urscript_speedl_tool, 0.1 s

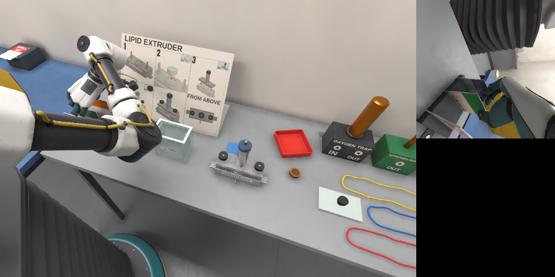R -424 531 554, -57 79 22, -31 4 -95, 16, tips 15 31 124, 24 63 125, 6 63 125, -10 41 66, -22 39 59. Base. Camera 637, 2 78 63, 100 -2 0

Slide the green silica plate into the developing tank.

speedl(in_tool([0.004, -0.004, 0.012, 0.00, 0.00, 0.00]), a=5)
rq_move(211)
set_thumb([0.000, 0.000, 0.000])
set_index([0.000, 0.000, 0.000])
set_middle([0.000, 0.000, 0.000])
set_ring([0.000, 0.000, 0.000])
set_little([0.000, 0.000, 0.000])
set_base([0.000, 0.000, 0.00])
